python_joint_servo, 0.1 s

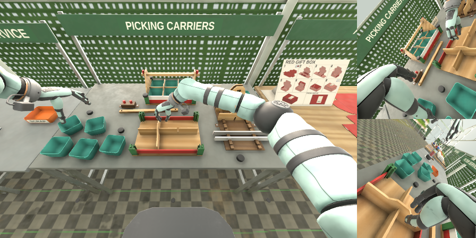R joints 82 26 -71 68 121 -60 -21, 529 76 128, -3 7 -100, 7 100 7, 16, tips 13 25 105, 17 54 105, 3 53 105. L joints 54 109 -44 120 115 -56 28, 442 361 272, -1 0 -100, -94 34 1, 81, tips 13 10 103, 18 -89 104, 3 -90 105. Torso joints 255. Base. Head 0 42. Camera 135 3 579, 66 0 -75, 0 -100 0
right.servo_j([1.435, 0.450, -1.237, 1.188, 2.110, -1.052, -0.371])
right.gripper.move(0.016)
right.move_thumb(0.013, 0.025, 0.105)
right.move_index(0.017, 0.054, 0.105)
right.move_middle(0.003, 0.053, 0.105)
left.servo_j([0.947, 1.903, -0.773, 2.092, 1.999, -0.977, 0.496])
left.gripper.move(0.081)
left.move_thumb(0.013, 0.010, 0.103)
left.move_index(0.018, -0.089, 0.104)
left.move_middle(0.003, -0.090, 0.105)
torso.move(0.255)
base.move(0.000, 0.000, 0.000)
head.move(-0.001, 0.734)

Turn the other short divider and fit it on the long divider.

right.servo_j([1.411, 0.592, -1.265, 1.327, 2.008, -0.956, -0.219])
left.servo_j([0.947, 1.903, -0.774, 2.091, 1.999, -0.976, 0.495])
